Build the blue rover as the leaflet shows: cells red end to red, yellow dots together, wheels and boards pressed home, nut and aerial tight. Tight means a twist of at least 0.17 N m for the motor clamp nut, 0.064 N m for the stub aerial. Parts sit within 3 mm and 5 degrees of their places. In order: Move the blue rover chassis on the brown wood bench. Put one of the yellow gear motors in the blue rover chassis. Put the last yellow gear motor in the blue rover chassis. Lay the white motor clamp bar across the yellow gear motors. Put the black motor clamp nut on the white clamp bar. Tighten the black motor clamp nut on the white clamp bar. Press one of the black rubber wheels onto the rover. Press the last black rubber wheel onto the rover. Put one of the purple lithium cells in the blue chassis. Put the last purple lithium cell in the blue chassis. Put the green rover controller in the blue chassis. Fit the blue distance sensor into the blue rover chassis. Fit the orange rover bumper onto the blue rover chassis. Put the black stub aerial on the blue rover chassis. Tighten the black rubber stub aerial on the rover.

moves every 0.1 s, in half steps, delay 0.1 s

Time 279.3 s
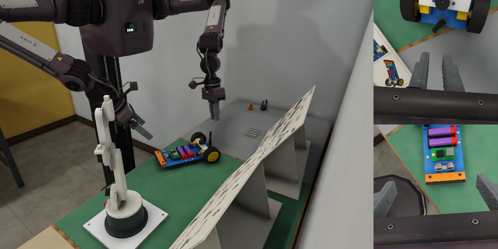C527 R461596432558578524538500407110e362497401 L530598460514596477458527587018e535490537

R482478499 L524466528469472496540
L513480514477482498500
R500500498 L505490505488492500500
hold
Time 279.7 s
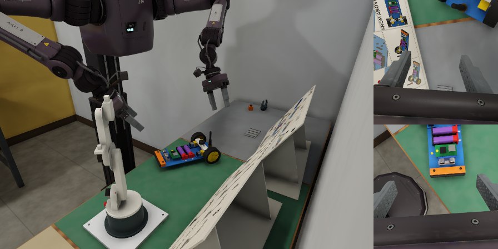C527 R456590432558578524538500407110e355492407 L535590466524587457442549566070e538489557

L498498502500500500500
hold
hold
hold
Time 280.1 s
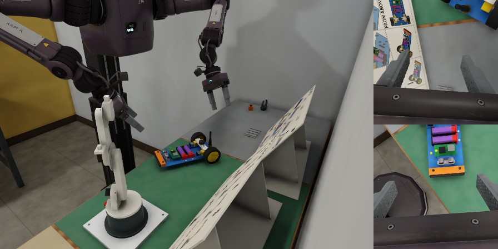C527 R456590432558578524538500407110e355492407 L535590466525586456442549565070e538489558

hold
hold
hold
hold
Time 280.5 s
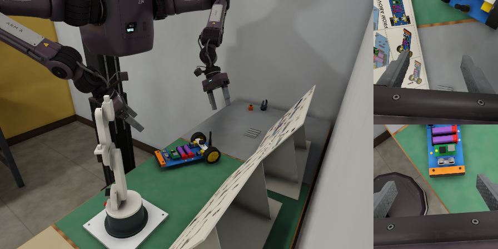C527 R456590432558578524538500407110e355492407 L535590466525586456442549565070e538489558

hold
hold
hold
hold
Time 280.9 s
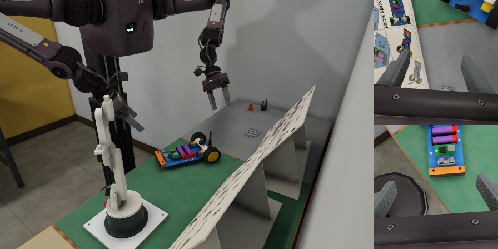C527 R456590432558578524538500407110e355492407 L535590466525586456442549565070e538489558

done
